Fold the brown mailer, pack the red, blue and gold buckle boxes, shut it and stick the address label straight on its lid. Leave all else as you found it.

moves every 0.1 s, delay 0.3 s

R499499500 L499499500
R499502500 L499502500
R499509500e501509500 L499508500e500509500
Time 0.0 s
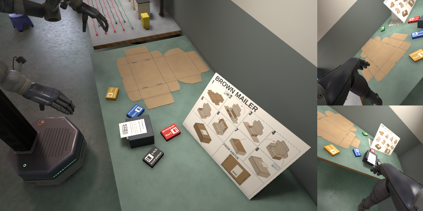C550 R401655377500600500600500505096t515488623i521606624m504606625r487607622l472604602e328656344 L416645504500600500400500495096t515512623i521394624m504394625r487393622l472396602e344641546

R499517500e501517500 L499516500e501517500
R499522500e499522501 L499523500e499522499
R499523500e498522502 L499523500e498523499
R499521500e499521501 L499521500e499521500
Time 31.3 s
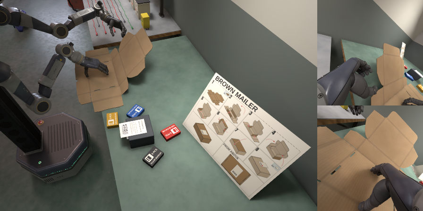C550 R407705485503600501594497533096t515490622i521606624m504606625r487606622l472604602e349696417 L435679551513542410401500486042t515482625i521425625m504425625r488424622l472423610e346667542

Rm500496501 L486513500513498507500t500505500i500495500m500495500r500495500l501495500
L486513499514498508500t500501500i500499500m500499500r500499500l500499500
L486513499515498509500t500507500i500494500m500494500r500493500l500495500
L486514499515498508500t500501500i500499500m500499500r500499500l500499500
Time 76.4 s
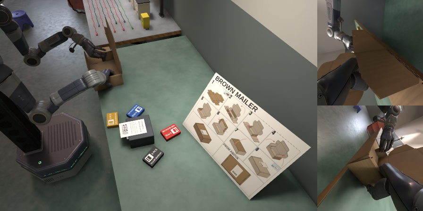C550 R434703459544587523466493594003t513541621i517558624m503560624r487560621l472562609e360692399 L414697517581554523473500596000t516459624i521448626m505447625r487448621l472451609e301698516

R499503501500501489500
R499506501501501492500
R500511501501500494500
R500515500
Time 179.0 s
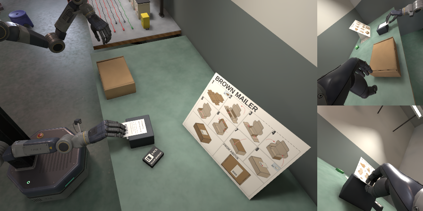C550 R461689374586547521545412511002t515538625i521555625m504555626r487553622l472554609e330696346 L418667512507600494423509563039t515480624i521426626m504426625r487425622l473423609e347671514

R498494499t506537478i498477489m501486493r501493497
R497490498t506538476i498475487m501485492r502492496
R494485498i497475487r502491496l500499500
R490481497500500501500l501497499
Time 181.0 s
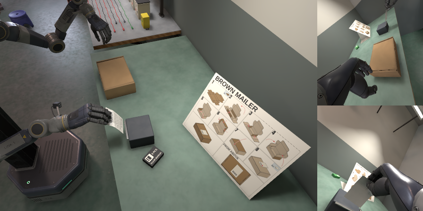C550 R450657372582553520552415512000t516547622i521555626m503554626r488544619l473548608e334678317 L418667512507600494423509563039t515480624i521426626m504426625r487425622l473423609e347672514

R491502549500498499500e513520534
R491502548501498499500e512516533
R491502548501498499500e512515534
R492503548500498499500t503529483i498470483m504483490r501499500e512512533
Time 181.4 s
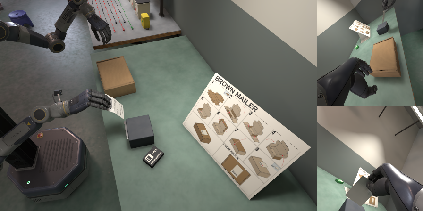C550 R448657392583552522550415514000t515546621i521555626m502553625r488543619l473548608e339686329 L418667512507600494423509563039t515480624i521426626m504426625r487425622l473423609e347671514

R492502548500498498500e514508530
R491502548e517504526
R491502548501498499500e521500523
R491502548501498499500e524497521
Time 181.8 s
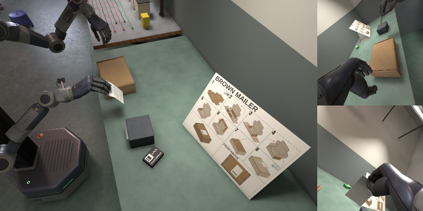C550 R444658414583550524548414515000t515546622i521555626m503553626r489543619l473548608e345692343 L418667512507600494423509563039t515480624i521426626m504426625r487425622l473423609e347671514

R491502548501498499500t503528484i498469482e526494521
R491501548501498498500e527492523
R491502548500498498500e527490525
R491502548500498499500e527489527
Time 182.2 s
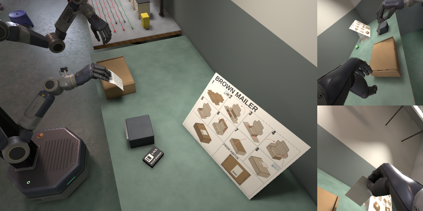C550 R441659435583549527547413515000t515546622i521555626m503553626r489542619l473548608e355691353 L418667512507600494423509563039t515480624i521426626m504426625r487425622l473423609e347671514

R492502548500498499500e525487530
R491502548500498499500e521486532
R492501544501498499500t502528485e517486532
R494500527
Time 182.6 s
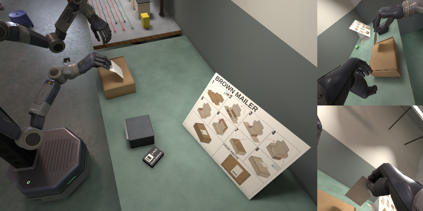C550 R438660457583548529545412516000t515546622i521554626m503553626r489542619l473548608e367686365 L418667512507600494423509563039t515480624i521426626m504426625r487425622l473423609e347672514

R497499507500499500500
R499499498
hold
hold
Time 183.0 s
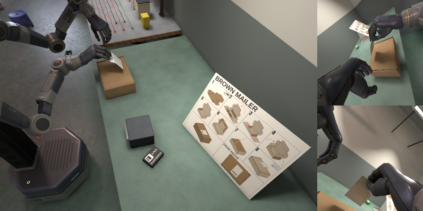C550 R436661470583547530544412516000t515546622i521554626m503553626r489542619l473548608e371682374 L418667512507600494423509563039t515480624i521426626m504426625r487425622l473423609e347671514

hold
R500507498500497500500
R500515497500495500500
R501517497499496502500
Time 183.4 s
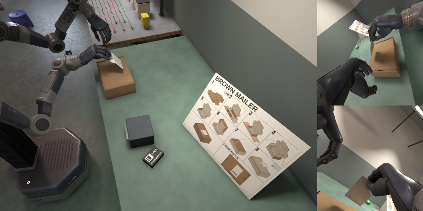C550 R436661470583547531544412516000t515546622i521554626m503553626r489542619l473548608e371682374 L418667512507600494423509563039t515480624i521426626m504426625r487425622l473423609e347671514

R501516498498498505500 L502500497500501500500
R499516499498500507500 L515504486501505501500
R497515498497500507500t502527485i498468481m502482489 L529508475503509502500
R495515497497500508500t502530483i498469482m502483489 L536510469503511502500
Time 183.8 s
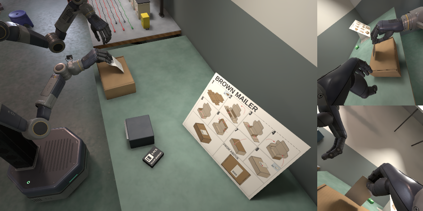C550 R436668470579551534546414520000t515546622i521554626m503553626r489542619l473548608e369684371 L419667512507600494423509563039t515480624i521426626m504426625r487425622l473423609e347671514

R493513496497500508500 L536510468503511502500
R491512496496500508500m500485490 L534510468503511502500
R491513496496500509500 L532509467503510501500
R492514497496500510500 L527510463502506501500
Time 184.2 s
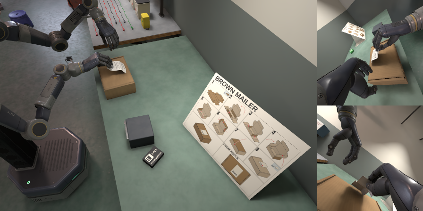C550 R434675469573561532556421524000t516544623i521553626m505552625r489542619l473548608e367685371 L433671500502600497434503575039t515480624i521426626m504426625r487425622l473423609e357665510

R493513497496500510500e504497501 L520511460501503500500
R496507498497500506500 L514512462
L509514468
L504515480
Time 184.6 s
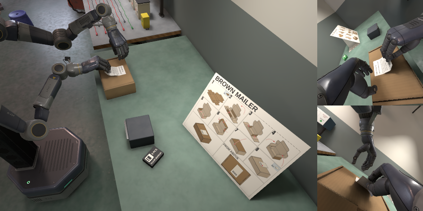C550 R431682467563573528567431529000t516545623i521553626m506553625r489542619l473548608e367686371 L446676484499600500442499581039t515480624i521426626m504426625r487425622l473423609e366660503

L500515492
L498515498
Rt501523488i498476487m499488493 L498513499
Rt500508497i499491497m500496498 L499508499
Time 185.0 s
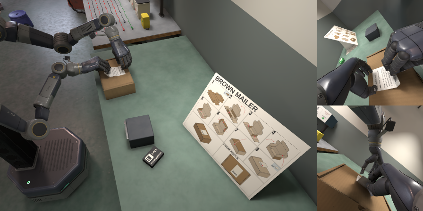C550 R430682467562574527568433529000t516545623i521553626m506553625r489542619l473548608e368685371 L449683475500600500442500581039t515480624i521426626m504426625r487425622l473423609e367663498

Rt500499500i500501500m501501500r500501500l500501500 L499503500
Rt500498500i500502500m502502500r500502500l500502500
Rt500496500i500503499m501502499r500504500l500504500 Li500499500m500499500
Rt500495500i500503499m501503499r500505500l499505500
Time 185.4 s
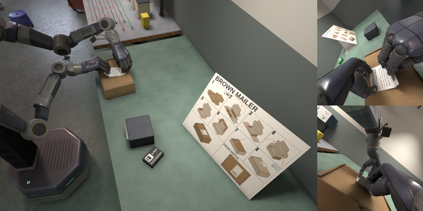C550 R430682467562574527568433530000t516544623i521555626m505554626r489543619l473548608e368685371 L448686475501600500442501582039t515480624i521427625m504427625r488425622l473423609e365665498

Rt499489501i500507499m500506499r499514502l499514501
Rt499486502i500505500m499505500 Lm499499500
Rt498483503i500503500m498503500r499511502l500508500
Rt498483504r499506501l500503500
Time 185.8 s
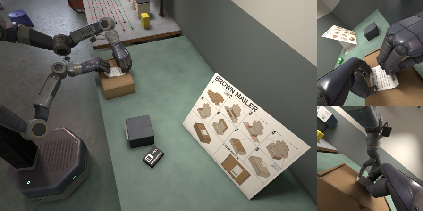C550 R430683467562574527568433530001t516543621i521559625m506559625r489550620l472555609e368685371 L448686475501600500442500582039t515480624i521426625m504426625r488425622l473423609e365665498

R496499498t500497501i500499500 Li500498500m500499500
R484498493t500504500
R471498488500500501500
R469500485497497505500t500503500
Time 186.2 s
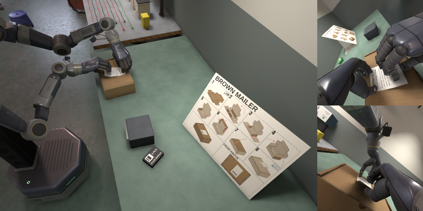C550 R430683467561574527568433530020t514526625i521562625m504561625r488561622l472563609e367685371 L448686475501600500442500582039t515480624i521426625m503426625r488425622l473423609e366664498

R472503485495494510500 L498503499i500499501
R476505485493493513500e496502490 L491503497t500501500
R479508486493493513500e499500491 L483503494
R487519491495495509500e493504491 L479503492m501501500
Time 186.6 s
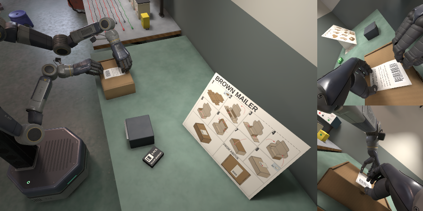C550 R417683461554580526572440535015t515532624i521561625m504561625r487562622l472564609e360690366 L448686475501600500442500581039t515480624i521426625m504425625r488425622l473423609e365665498

R496528497498498504500 L478503492
R505523501 L478503493m501502500
R509522503m500500502 L479503493
R510521503498500504500m500499504 L482503493
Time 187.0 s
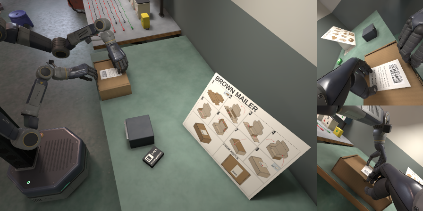C550 R411689457543587525575451544015t515532624i521561625m504562623r487562622l472564609e357691363 L441686472501600500442501581041t515481624i521425626m504425625r487425622l473423609e361671498

Rm499500506 L483503493
Rm499502508 L482503494
R504521500m499503509 L483502494i501501500
Rm499504509 L489502496
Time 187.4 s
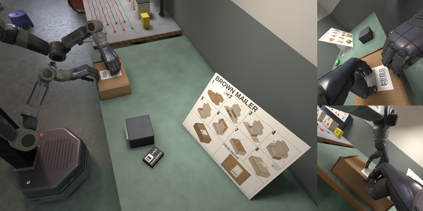C550 R412690458543586526574450545013t515532624i521561625m504559619r487562622l472564609e357691363 L432686468501600500442501581040t515481624i521425626m504426625r487425622l473423609e355676497

Rm500505509
Rm500506509
Li500501499
Rm499507509
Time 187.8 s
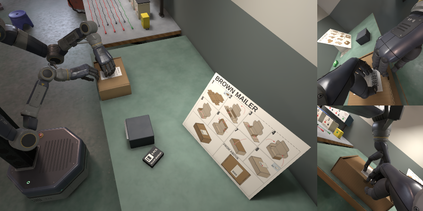C550 R412689458544586526574449545013t515532624i521561625m504558621r487562622l472564609e357691363 L426687466501600500442500581040t515481624i522425626m504426625r487425622l473423609e352679496

R504521501 L500502501
R503515500 L496502499500501501500e497501503
R504512500 L493502498500502501500
R505512501m500508506 L491501498500503500500
